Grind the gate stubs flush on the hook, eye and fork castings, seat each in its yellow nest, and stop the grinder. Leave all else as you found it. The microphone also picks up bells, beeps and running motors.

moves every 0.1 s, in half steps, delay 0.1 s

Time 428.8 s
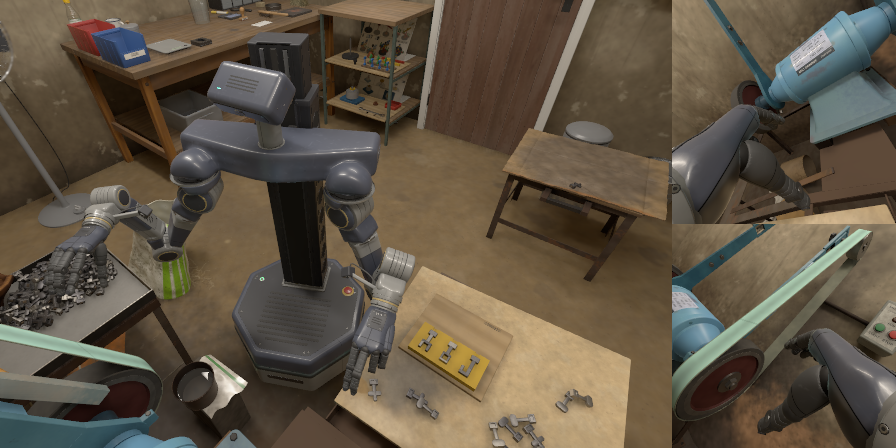C542 R365652374503571429503429429096t515487623i521606624m504606625r487607621l472603603e361705458 L513683342484591462535542584096t515512623i524394624m506394625r490459566l479461560e535715418

hold
hold
hold
hold
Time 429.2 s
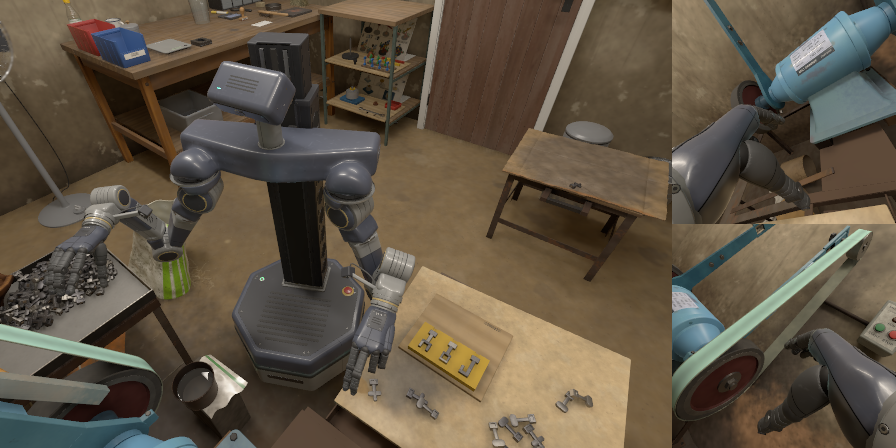C542 R365652374503571429503429429096t515487623i521606624m504606625r487607621l472603603e361705458 L513683342484591462535542584096t515512623i524394624m506394625r490459566l479461560e535715418

hold
hold
hold
hold
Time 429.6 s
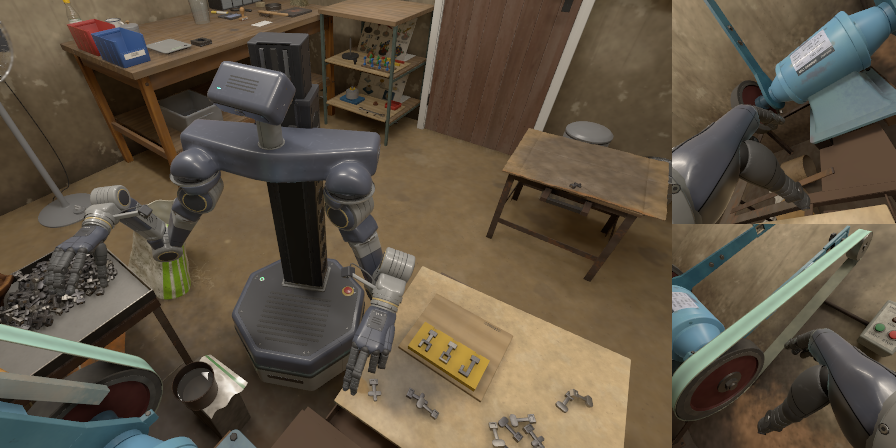C542 R365652374503571429503429429096t515487623i521606624m504606625r487607621l472603603e361705458 L513683342484591462535542584096t515512623i524394624m506394625r490459566l479461560e535715418

hold
hold
hold
hold
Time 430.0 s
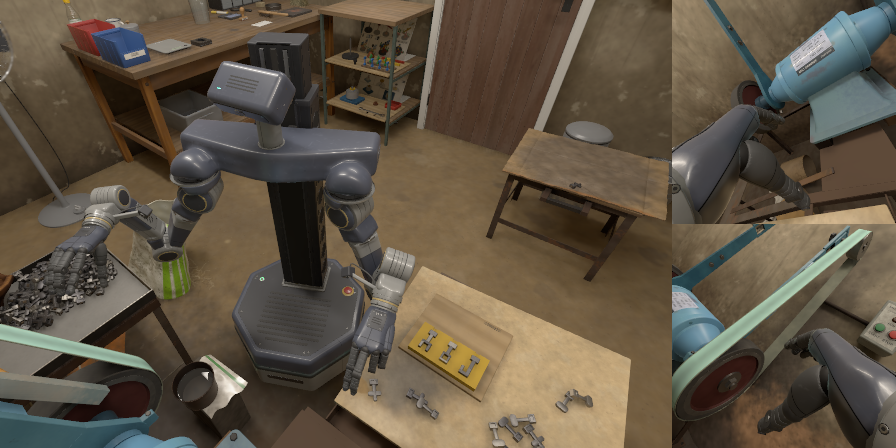C542 R365652374503571429503429429096t515487623i521606624m504606625r487607621l472603603e361705458 L513683342484591462535542584096t515512623i524394624m506394625r490459566l479461560e535715418

hold
hold
hold
hold
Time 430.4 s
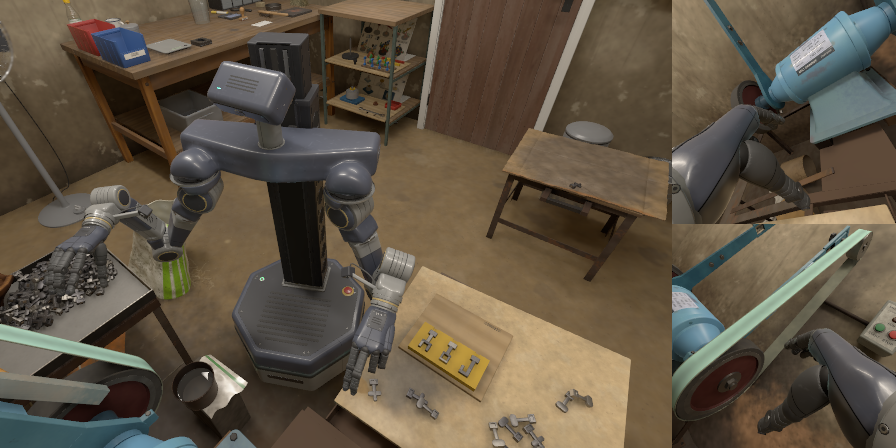C542 R365652374503571429503429429096t515487623i521606624m504606625r487607621l472603603e361705458 L513683342484591462535542584096t515512623i524394624m506394625r490459566l479461560e535715418

hold
hold
hold
hold
